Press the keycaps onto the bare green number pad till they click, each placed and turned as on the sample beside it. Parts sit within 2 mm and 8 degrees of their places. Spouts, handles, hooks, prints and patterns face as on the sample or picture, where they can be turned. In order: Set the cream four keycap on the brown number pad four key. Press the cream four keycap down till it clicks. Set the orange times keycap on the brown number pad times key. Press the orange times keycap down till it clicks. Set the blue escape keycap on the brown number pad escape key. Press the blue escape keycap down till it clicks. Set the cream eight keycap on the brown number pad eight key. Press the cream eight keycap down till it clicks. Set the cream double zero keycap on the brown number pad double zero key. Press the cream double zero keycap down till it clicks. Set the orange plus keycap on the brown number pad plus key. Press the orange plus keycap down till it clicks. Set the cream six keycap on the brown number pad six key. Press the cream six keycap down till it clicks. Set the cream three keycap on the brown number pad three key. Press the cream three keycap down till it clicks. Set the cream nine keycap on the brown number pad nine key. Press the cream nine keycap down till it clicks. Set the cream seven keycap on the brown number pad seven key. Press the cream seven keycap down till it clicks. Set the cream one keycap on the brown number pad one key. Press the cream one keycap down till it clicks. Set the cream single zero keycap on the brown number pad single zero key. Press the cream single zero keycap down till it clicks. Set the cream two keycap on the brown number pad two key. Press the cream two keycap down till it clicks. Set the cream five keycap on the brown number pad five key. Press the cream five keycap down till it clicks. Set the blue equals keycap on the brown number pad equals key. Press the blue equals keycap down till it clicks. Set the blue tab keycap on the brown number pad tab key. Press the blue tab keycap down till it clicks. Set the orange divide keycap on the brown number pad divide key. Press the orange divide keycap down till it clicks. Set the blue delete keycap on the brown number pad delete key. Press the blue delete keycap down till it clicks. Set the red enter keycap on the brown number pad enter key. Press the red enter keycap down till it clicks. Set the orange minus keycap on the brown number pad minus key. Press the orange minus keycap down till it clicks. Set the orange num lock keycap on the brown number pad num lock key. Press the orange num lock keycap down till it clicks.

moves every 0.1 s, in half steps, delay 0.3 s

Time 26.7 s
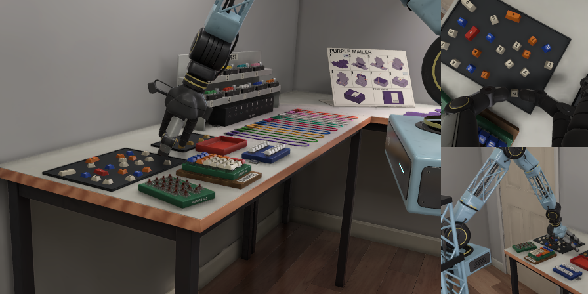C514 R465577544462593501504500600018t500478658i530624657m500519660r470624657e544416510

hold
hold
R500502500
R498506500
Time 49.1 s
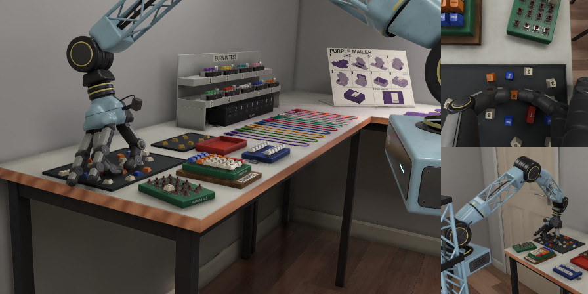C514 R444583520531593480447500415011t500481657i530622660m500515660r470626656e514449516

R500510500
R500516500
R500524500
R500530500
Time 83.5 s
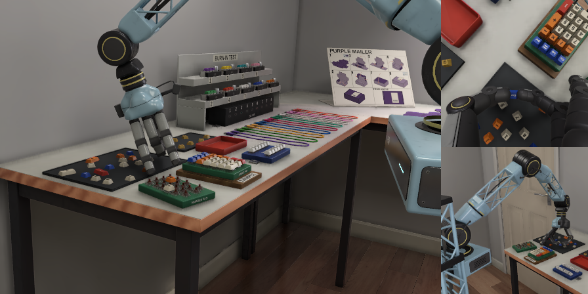C514 R463576543537593505510502401011t500481657i530611668m500515660r470612667e525438520

R501494428498536500500
R499494428498536500500
R498496426498536498500
R501494428498534500500i500499500r500499501
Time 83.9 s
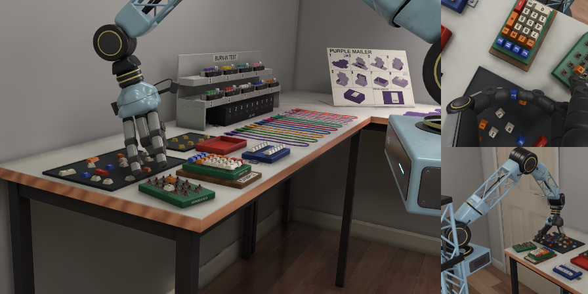C514 R463574530537593498489502401011t500481657i530611668m500515660r470611667e525436516

R501494428498534500500
R501494428500534500500i500499500
R501496430498536500500
R499496430498536500500
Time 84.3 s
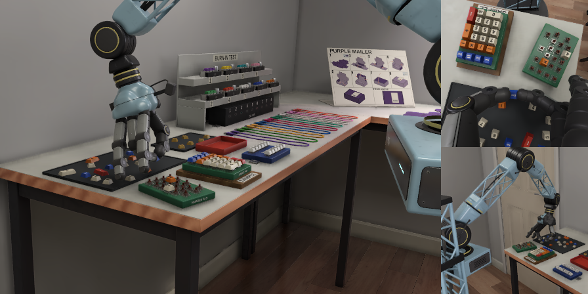C514 R463573515536593488464501407011t500481657i530611668m500515660r470611668e525433512

R499498436498532500500
R500504446498526500500
R501510466498516500500
R501514484500508502500
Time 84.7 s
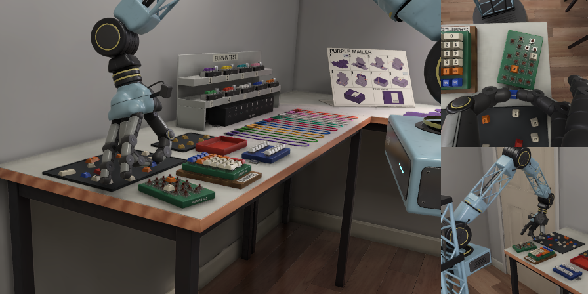C514 R463572500531593479442501418011t500481657i530610668m500515660r470610668e525429507

R499512492
hold
Rm500498500r500501499
hold
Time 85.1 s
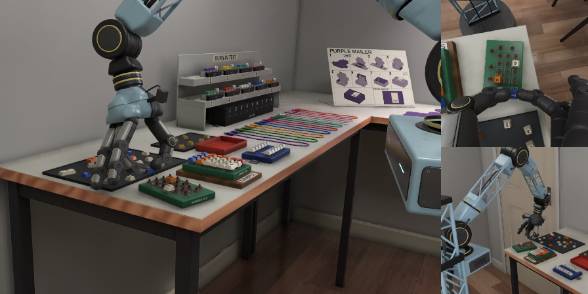C514 R463574492528593475432501427011t500481657i530610668m500515660r470610668e525428505

hold
hold
hold
R502506500498502500500
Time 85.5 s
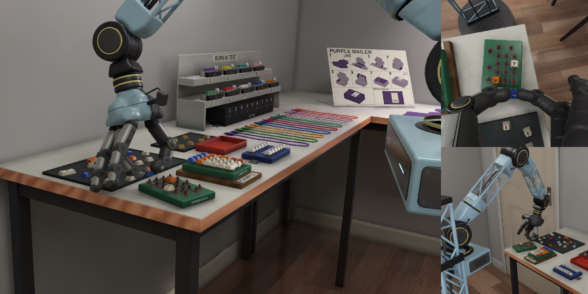C514 R463574491528593475432501427011t500481657i530610668m500515660r470611668e525428505

R502512500498504500500
R502514502
R502510500
R502506500
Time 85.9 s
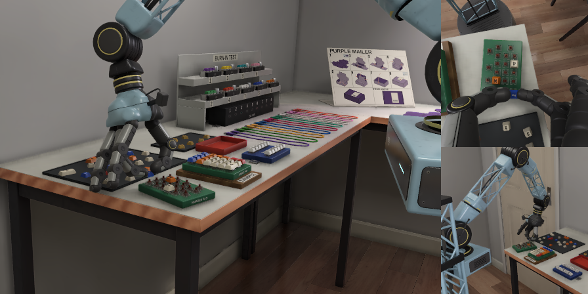C514 R463576491527593474431500428011t500481657i530610668m500515660r470611667e525429506

R500504500
hold
hold
hold
